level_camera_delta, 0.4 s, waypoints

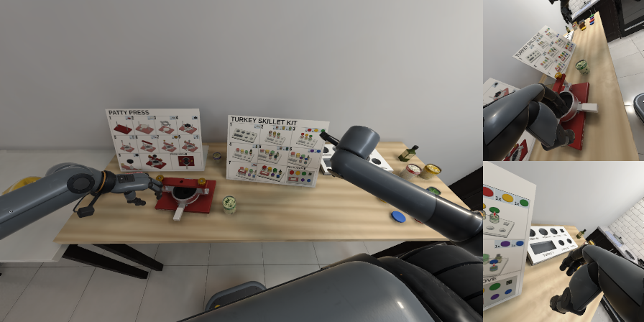R 373 466 378, -1 100 1, 85 1 52, 51, tips 17 13 123, 27 80 124, 6 81 125, -13 40 66. L -323 511 283, 1 100 2, -82 2 -58, 34, tips 17 -22 124, 26 -72 125, 6 -72 124, -13 -40 66. Base. Camera 644, 0 74 67, 100 0 0

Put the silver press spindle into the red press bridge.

R651515504500545499501t500500500i500500500m500500500r500500500 L500500500t500501500i501500500m500500500r500500499 B500500500
